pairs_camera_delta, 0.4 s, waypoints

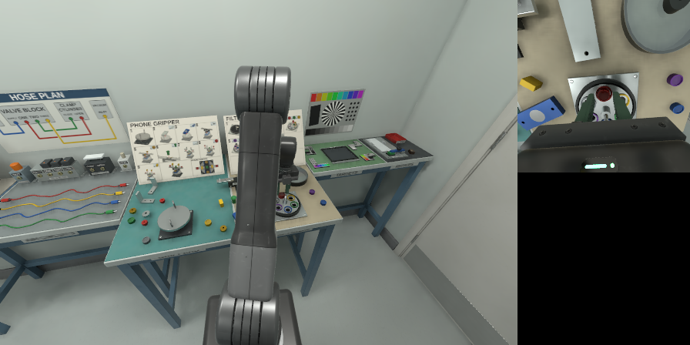R 103 83 861, 0 79 61, 98 -13 17, 33. Base. Camera 648, 0 -79 -62

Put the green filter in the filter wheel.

position x=-43 y=-48 z=-49 rotation rx=+0.1 ry=+0.0 rz=+0.0 | base forward=+0 left=+0 turn_left=+0.0
